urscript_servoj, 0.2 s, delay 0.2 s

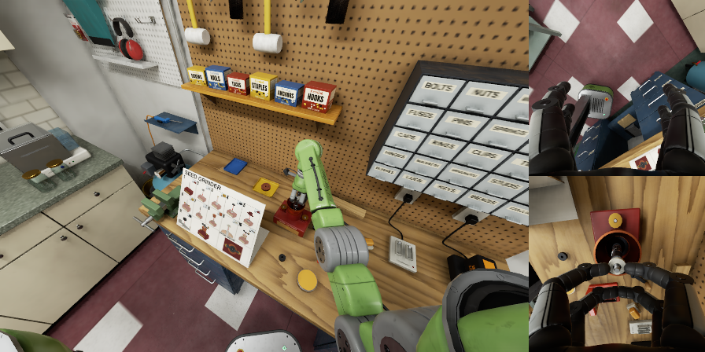R joints 1 8 75 24 51 -139 92, 574 -210 191, -3 -3 -100, 77 -64 0, 16, tips 19 -15 131, 18 17 132, -18 7 131, -18 -4 131. L joints 78 7 86 21 117 151 -132, 180 668 257, 0 0 -100, 99 15 0, 126, tips 18 74 147, 18 -74 147, -18 -74 147, -18 74 147. Torso joints 833. Base. Head -6 44. Camera 114 -6 803, 71 -7 -70, -10 -99 0
servoj([0.0135, 0.1470, 1.3017, 0.4182, 0.8958, -2.4238, 1.6036]) # right
rq_move(222) # right
set_thumb([0.019, -0.015, 0.131]) # right
set_index([0.018, 0.017, 0.132]) # right
set_middle([-0.018, 0.007, 0.131]) # right
set_ring([-0.018, -0.004, 0.131]) # right
servoj([1.3659, 0.1191, 1.5076, 0.3646, 2.0452, 2.6407, -2.3084]) # left
rq_move(0) # left
set_thumb([0.018, 0.074, 0.147]) # left
set_index([0.018, -0.074, 0.147]) # left
set_middle([-0.018, -0.074, 0.147]) # left
set_ring([-0.018, 0.074, 0.147]) # left
set_torso([0.833])
set_base([0.000, 0.000, 0.0000])
set_head([-0.1003, 0.7760])

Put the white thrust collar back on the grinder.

servoj([0.0132, 0.1350, 1.2574, 0.4477, 0.8571, -2.3697, 1.5660]) # right
rq_move(253) # right
set_thumb([0.019, -0.008, 0.126]) # right
set_index([0.018, 0.006, 0.126]) # right
set_middle([-0.018, -0.003, 0.126]) # right
set_ring([-0.018, 0.006, 0.125]) # right
set_base([0.000, 0.000, 0.0003])
